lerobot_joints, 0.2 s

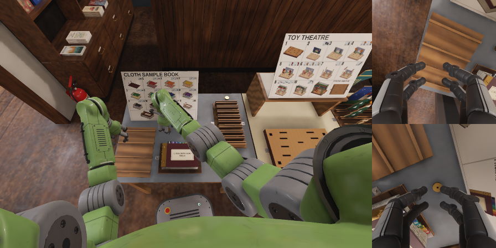R joints -25 18 43 18 151 97 -154, 544 17 859, -2 -1 -100, 86 -51 -1, 24, tips 19 -20 146, 18 20 147, -18 20 146, -18 -20 146. L joints 9 -21 68 56 133 129 -137, 474 262 947, 1 0 -100, 15 -99 0, 34, tips 18 25 147, 18 -25 147, -18 -25 147, -18 25 146. Torso joints 821. Base. Head -10 60. Camera 100 -10 1651, 49 -9 -87, -17 -98 0
{"right_j1.pos": -24.8, "right_j2.pos": 18.4, "right_j3.pos": 43.3, "right_j4.pos": 18.3, "right_j5.pos": 150.6, "right_j6.pos": 97.0, "right_j7.pos": -153.8, "right_grip.pos": 19, "right_thumb_x.pos": 18.7, "right_thumb_y.pos": -20.1, "right_thumb_z.pos": 146.3, "right_index_x.pos": 18.4, "right_index_y.pos": 20.2, "right_index_z.pos": 146.6, "right_middle_x.pos": -18.4, "right_middle_y.pos": 20.2, "right_middle_z.pos": 146.2, "right_ring_x.pos": -18.4, "right_ring_y.pos": -19.9, "right_ring_z.pos": 146.3, "left_j1.pos": 9.2, "left_j2.pos": -20.9, "left_j3.pos": 68.3, "left_j4.pos": 56.3, "left_j5.pos": 133.2, "left_j6.pos": 129.3, "left_j7.pos": -137.4, "left_grip.pos": 27, "left_thumb_x.pos": 18.3, "left_thumb_y.pos": 24.9, "left_thumb_z.pos": 146.8, "left_index_x.pos": 18.4, "left_index_y.pos": -24.9, "left_index_z.pos": 146.7, "left_middle_x.pos": -18.4, "left_middle_y.pos": -24.7, "left_middle_z.pos": 146.6, "left_ring_x.pos": -18.4, "left_ring_y.pos": 25.2, "left_ring_z.pos": 146.5, "t1.pos": 821.4, "forward.pos": 0.0, "left.pos": 0.0, "turn_left.pos": 0.0, "pan.pos": -10.0, "tilt.pos": 59.9}

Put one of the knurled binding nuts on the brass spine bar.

{"right_j1.pos": -24.4, "right_j2.pos": 22.7, "right_j3.pos": 36.9, "right_j4.pos": 17.6, "right_j5.pos": 152.5, "right_j6.pos": 91.9, "right_j7.pos": -151.8, "right_grip.pos": 18, "right_thumb_x.pos": 18.6, "right_thumb_y.pos": -19.1, "right_thumb_z.pos": 146.3, "right_index_x.pos": 18.4, "right_index_y.pos": 19.6, "right_index_z.pos": 146.6, "right_middle_x.pos": -18.4, "right_middle_y.pos": 20.0, "right_middle_z.pos": 146.2, "right_ring_x.pos": -18.4, "right_ring_y.pos": -20.0, "right_ring_z.pos": 146.3, "left_j1.pos": 9.2, "left_j2.pos": -21.0, "left_j3.pos": 68.4, "left_j4.pos": 56.3, "left_j5.pos": 133.2, "left_j6.pos": 129.4, "left_j7.pos": -137.5, "left_grip.pos": 27, "left_thumb_x.pos": 18.3, "left_thumb_y.pos": 25.0, "left_thumb_z.pos": 147.0, "left_index_x.pos": 18.4, "left_index_y.pos": -25.3, "left_index_z.pos": 146.9, "left_middle_x.pos": -18.4, "left_middle_y.pos": -25.1, "left_middle_z.pos": 146.7, "left_ring_x.pos": -18.4, "left_ring_y.pos": 25.0, "left_ring_z.pos": 146.9, "t1.pos": 821.4, "forward.pos": -0.1, "left.pos": 0.1, "turn_left.pos": 0.0, "pan.pos": -10.0, "tilt.pos": 59.9}
